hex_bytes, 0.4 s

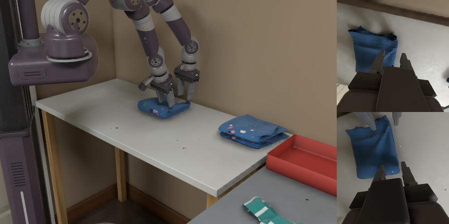R -8 546 1433, 18 92 33, 72 10 -68, 46. L 73 550 1523, -8 99 7, 72 11 -69, 46. Base. Camera 624, 0 38 92, 100 0 0

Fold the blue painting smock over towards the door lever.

7C27FE8C18008008008318037E48BF800800800836800800800
